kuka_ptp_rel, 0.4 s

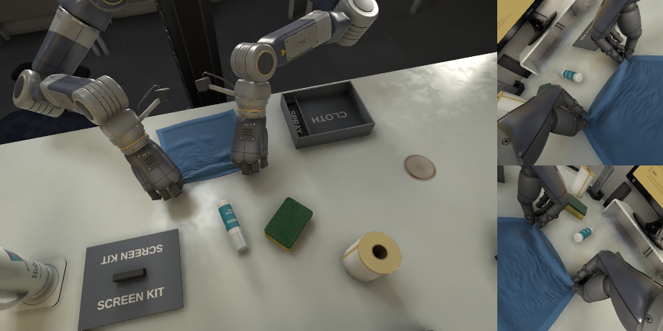R joints 73 56 -81 111 51 -75 15, 466 -255 746, -4 -1 -100, 97 26 -4, 0, tips 15 37 125, 21 51 126, 4 50 126, -13 47 121, -27 49 109. L joints 9 71 -82 86 47 -69 42, 495 -90 746, -3 2 -100, -81 58 3, 0, tips 14 -35 125, 20 -51 126, 5 -50 127, -13 -47 122, -28 -49 109. Torso joints 399. Camera 798 -208 1296, -47 20 -86, 46 89 -5

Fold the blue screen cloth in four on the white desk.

R: PTP_REL {A1 -0.24, A2 3.41, A3 4.79, A4 4.85, A5 3.88, A6 -5.39, A7 2.70}
R: SET_index({index_x -0.4, index_y -1.0, index_z -0.7})
L: PTP_REL {A1 0.59, A2 3.20, A3 2.91, A4 5.18, A5 2.04, A6 -5.36, A7 1.93}
L: GRIP(0.0)
L: SET_thumb({thumb_x 0.3, thumb_y -2.2, thumb_z -3.0})
L: SET_index({index_x -0.5, index_y 1.4, index_z -1.2})
L: SET_middle({middle_x 0.5, middle_y 0.9, middle_z -0.5})
